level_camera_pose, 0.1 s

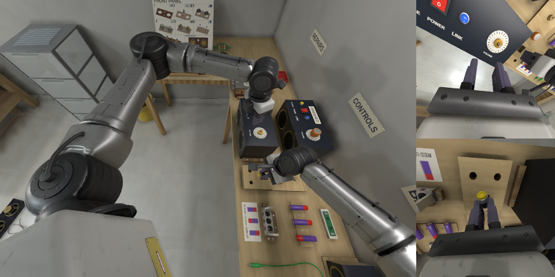R 227 572 181, -17 98 9, -21 -12 97, 11. L 172 441 354, 10 99 -5, 39 -9 -92, 32. Base. Camera 654, 0 86 51, 100 0 0
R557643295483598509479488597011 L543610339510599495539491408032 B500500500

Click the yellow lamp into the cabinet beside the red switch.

R550636300462590520501479598000 L536606328517598492495492400032
